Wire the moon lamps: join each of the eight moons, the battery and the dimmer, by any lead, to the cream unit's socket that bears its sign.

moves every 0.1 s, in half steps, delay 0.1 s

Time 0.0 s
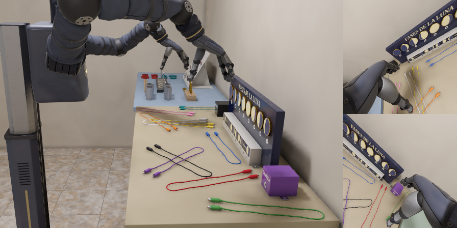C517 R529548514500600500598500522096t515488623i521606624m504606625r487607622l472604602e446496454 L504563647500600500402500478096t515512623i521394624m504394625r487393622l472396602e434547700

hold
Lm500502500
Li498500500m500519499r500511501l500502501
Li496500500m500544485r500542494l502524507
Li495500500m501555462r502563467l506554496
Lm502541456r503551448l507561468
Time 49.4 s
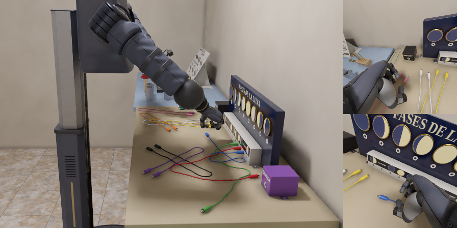C517 R545624609495594533599501512010t517529606i518565608m507544574r490540566l478539560e513561511 L511596683524594475427500432012t517472606i518434608m506457574r490460566l479461560e437501723

R498522513
hold
R499502501
R500500500
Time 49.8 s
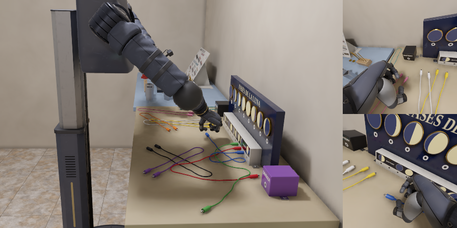C517 R545629613494594533598499519010t517529606i518565608m507544574r490540566l478539560e512563514 L511596683524594475427500432012t517472606i518434608m506457574r490460566l479461560e437501723

hold
R500502503t500498500i500501500
R498510510
R497518517500500503500t500499500
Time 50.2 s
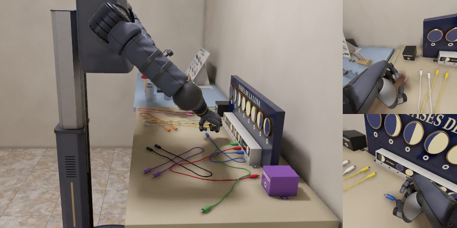C517 R545629613494594534598499518011t517528606i518565608m507544574r490540566l478539560e512563514 L511596683524594475427500432012t517472606i518434608m506457574r490460566l479461560e437501723

R495524518
R497526517
R497524511e498506518
R498518507
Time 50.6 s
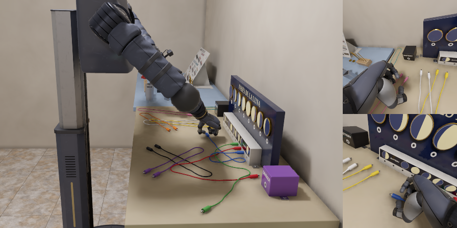C517 R544635617493594534598501519012t517528606i518566608m507544574r490540566l478539560e511566519 L511596683524594475427500432012t517472606i518434608m506457574r490460566l479461560e437501723

R500512503
R499508501
hold
R500502500
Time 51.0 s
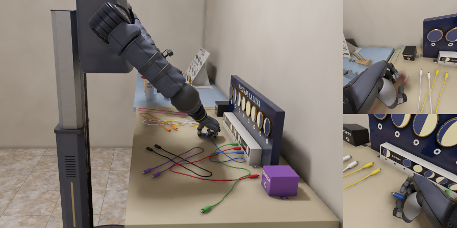C517 R544637618493594534598501518012t517528606i518566608m507544574r490540566l478539560e511567521 L511596683524594475427500432012t517472606i518434608m506457574r490460566l479461560e437501723

hold
hold
Rt500505500i500494500
R497498500501498499500
Ri501494500
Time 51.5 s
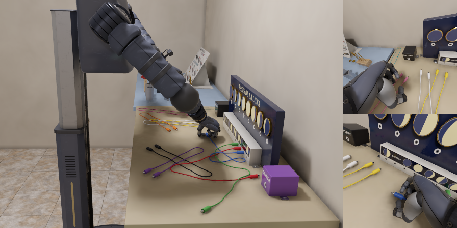C517 R544637618493594534598501518010t517529606i518564608m507544574r490540566l478539560e511567521 L511596683524594475427500432012t517472606i518434608m506457574r490460566l479461560e437501723

Rt500502500i501494500
Ri501494500
Rt500502500i500497500
Rt501503498i501495497m500500499
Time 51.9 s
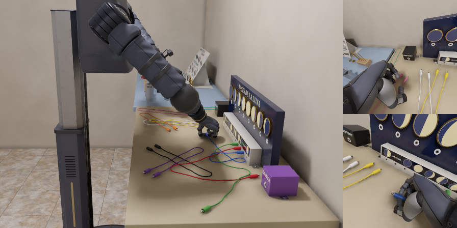C517 R543637618493594534598500519003t517533607i519557609m507544574r490540566l478539560e510567520 L511596683524594475427500432012t517472606i518434608m506457574r490460566l479461560e437501723

Rt502514492i503487491m500500497r500500497l501500498
R500488497t503522485i505480483
R500474494t503523484i505478482m500500497r500500497l501501497
R502466482500506500500t503525484i506476481m500500497r500500497
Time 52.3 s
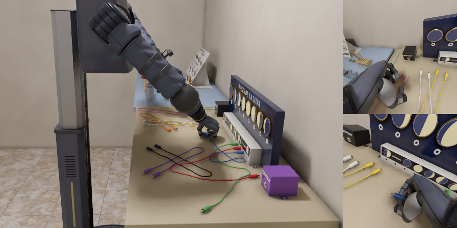C517 R543636618493594534598500519001t518534606i519556608m507544572r490540564l479539558e511567520 L511596683524594475427500432012t517472606i518434608m506457574r490460566l479461560e437501723

R501464463499514501500t502523486i505477483m500500497r500500497l501500498
R502470438499520501500t502518489i505480486m500500497r500500497l500500498e496490449
R504480417499526501500t501514492i503483489m500500497r500500497l500500498e488492437
R504490403499532501500t502515491i504483488m500500497l500500498e478498433
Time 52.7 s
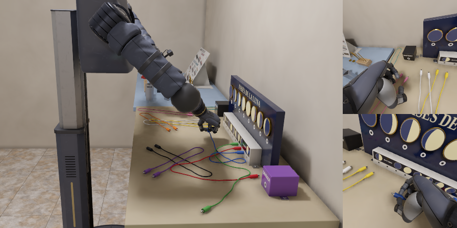C517 R544629609496594534600501510000t518535606i519556609m507544568r490540561l479540555e511565512 L511596683524594475427500432012t517472606i518434608m506457574r490460566l479461560e437501723

R505498397500538503500t502517489i505481486m500500497r500501497l500501498e471502434
R503500395500542503500t502520487i504479484m500500497l500501498e468502437
R503500395500544503500t502522486i505477482l500501498e466500444
R505500397500546503500t503524483i506476479m500501498r499501499e466498449
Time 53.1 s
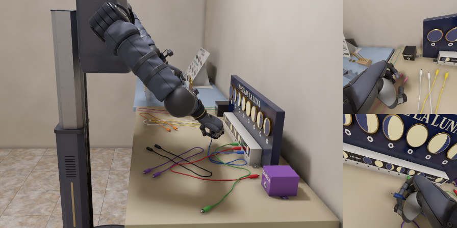C517 R545628587504594534598502482000t518535606i518556609m507544565r490541557l479541553e505565497 L511596683524594475427500432012t517472606i518434608m506457574r490460566l479461560e437501723

R505502397498548504500l500501499e467498454
R505502397498550504500r499501499e470496457
R505500397500550503500r500502499e472494458
R505500397501550504500e470492459
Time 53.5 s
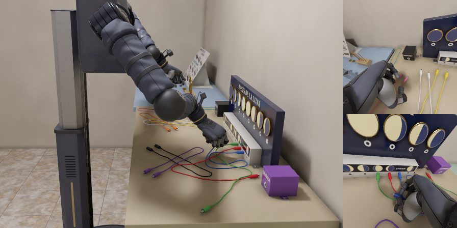C517 R547628564514594530585505448000t518535606i519556609m507545563r490542556l478542551e498564486 L511596683524594475427500432012t517472606i518434608m506457574r490460566l479461560e437501723

R503502395501550504500e471490464
R503502395500550503500t503522485i506477481e474486464
R505500397501548501500t502518488i505480484m500501499r500501499l500500499e476484465
R505500397501546501500t501514492i504483488m500501498r500501498l500501498e477482467
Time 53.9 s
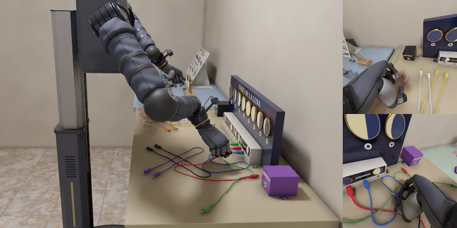C517 R548628541522594525559507420000t518535606i519556609m507545563r490543556l478542551e491561478 L511596683524594475427500432012t517472606i518434608m506457574r490460566l479461560e437501723

R506500398500544503500t500511494i503487491l500501499
R506500398501542504500m499500500r499500500
R507500400501538501500m500500501l500499501
R508502410501532501500e484476474
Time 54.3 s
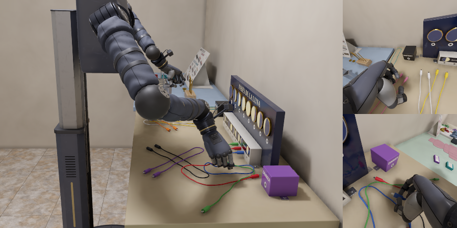C517 R549628518527595517529509405001t518534606i518556609m507546561r490544554l478543550e486557470 L511596683524594475427500432012t517472606i518434608m506457574r490460566l479461560e437501723

R511506421501526501500e491478478
R520508437500520500500
R524514453500514500500
R525514474500508500500
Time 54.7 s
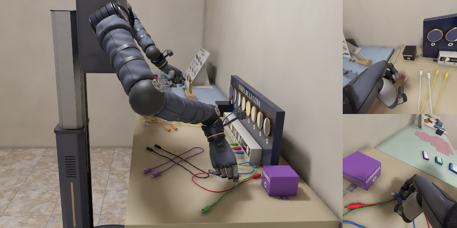C517 R552629500530595512508510401001t518534606i518556609m507546562r489544555l477542550e483553466 L511596683524594475427500432012t517472606i518434608m506457574r490460566l479461560e437501723

R523514492500504500500
R514508500
hold
hold
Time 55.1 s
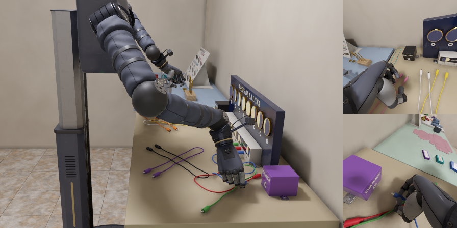C517 R557632496530595511504511401001t518534606i518556609m507546562r489544555l477542550e485555468 L511596683524594475427500432012t517472606i518434608m506457574r490460566l479461560e437501723

hold
hold
hold
R516506499
R531508498
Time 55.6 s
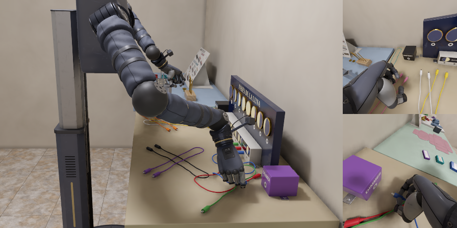C517 R557632496530595511504511401001t518534606i518556609m507546562r489544555l477542550e485555468 L511596683524594475427500432012t517472606i518434608m506457574r490460566l479461560e437501723

R541508500500498503500
R544506500
R537502501
R528498501
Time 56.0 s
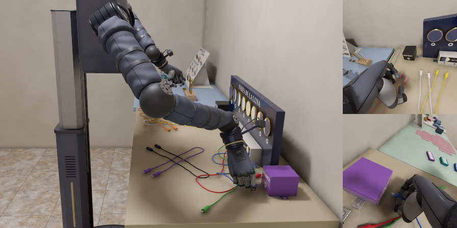C517 R566634496529595511505511401001t518534606i518556609m507546562r489544555l477542550e489557472 L511596683524594475427500432012t517472606i518434608m506457574r490460566l479461560e437501723

R518500499
R514500500
R513500502500504500500
R511500500500508500500e515498510
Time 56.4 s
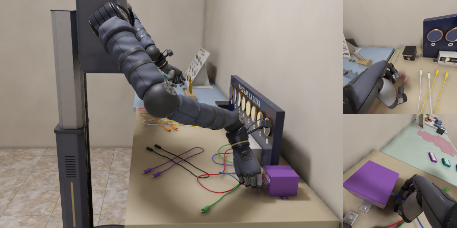C517 R570634496529595511504511401001t518534606i518556609m507546562r489544555l477542550e492558475 L511596683524594475427500432012t517472606i518434608m506457574r490460566l479461560e437501723

R513498502500512500500
R518498502499516501500t502514493i504484489m500499501r500500501
R520500501499516501500t502516491i504482486
R523500501500512500500t503519489i505480484
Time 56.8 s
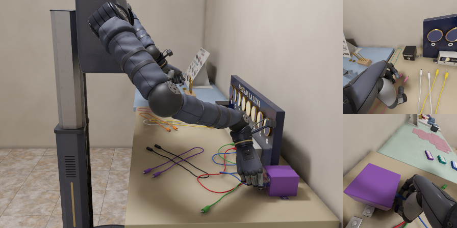C517 R572633497529595508495510401001t516534606i518556609m507545562r489543556l477542550e495558478 L511596683524594475427500432012t517472606i518434608m506457574r490460566l479461560e437501723

R524500499t504521487i506478482l501500500
R525500501500502500500t506523485i506476479
R525500501t507524484i506475479
hold
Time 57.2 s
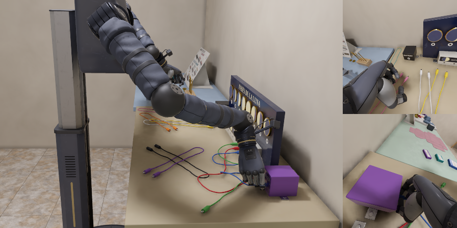C517 R573634497528596506490510401000t513535605i518556609m507545563r489544556l478542551e498559481 L510595683524594475427500432012t517472606i518434608m506457574r490460566l479461560e437501723

R520500501501498499500
R513500499501494499500 L506502500
R507500499500492497500
R501500499500494497500
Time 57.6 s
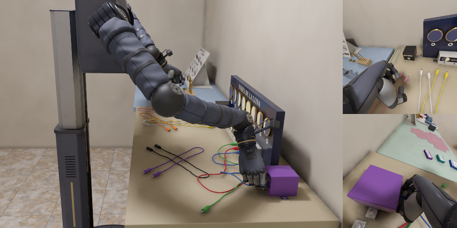C517 R574634497529596508493510401000t513536605i519556609m507545563r489544556l478542551e497559480 L510596683524594475427500432012t517472606i518434608m506457574r490460566l479461560e437501723

R501500499 L504500499
hold
hold
R503500500
R500500500
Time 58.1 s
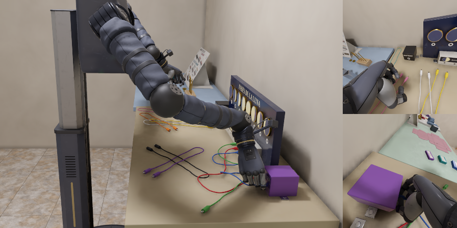C517 R574634497529595508495510401000t513536606i519556609m507545563r489544556l478542551e496559479 L511596683524594475427500431012t517472606i518434608m506457574r490460566l479461560e437501723

hold
hold
hold
R500500500
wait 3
Rt506523485i505476480
Rt503512494i502487492
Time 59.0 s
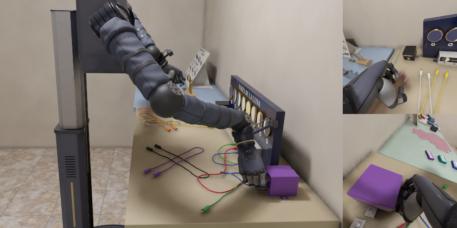C517 R573634497529595508495510401000t514536606i519556609m507545563r489544556l478542551e496559479 L511596683524594475427500432012t517472606i518434608m506457574r490460566l479461560e437501723

R501500499t500499500i500499500
Rt499498500i499502500
R504500499t500497500i499503500
Rt500496500i499504500
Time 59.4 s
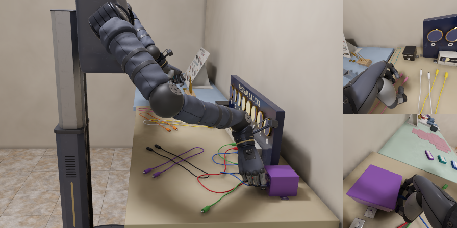C517 R573633497529595508495510401002t514534606i519557610m507545563r489544556l478542551e496558479 L511596683524594475427500432012t517472606i518434608m506457574r490460566l479461560e437501723

Rt501493500i499508499m500499503r500498502l501499502
Rt502494500m500499507r500499503l500499503
Rt503499500i500504498m500498507r501498506l501498506
Ri500500499m499500506r500500504l500499504
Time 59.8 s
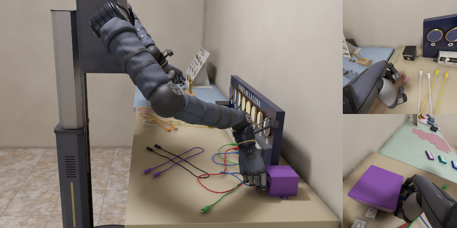C517 R574634497529595508495510401012t515527606i518565609m507544566r489542558l478541552e496558479 L511596683524594475427500432012t517472606i518434608m506457574r490460566l479461560e437501723

Rm499500505r500500504
Rr500500502l500500502
Rm500500502r500500502
R494492500r500500502
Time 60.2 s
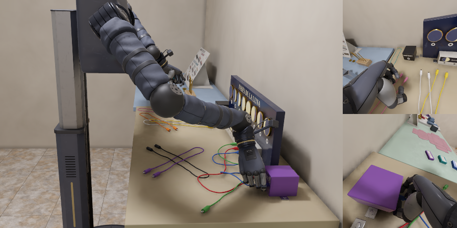C517 R574634497529595508495510401010t517529606i518565608m506543573r490542563l478540557e496558479 L511596683524594475427500432012t517472606i518434608m506457574r490460566l479461560e437501723

R489480500l501500502
R477468496500494500500r500499501
R463460496500486500500r500499501
R445460503500474500500
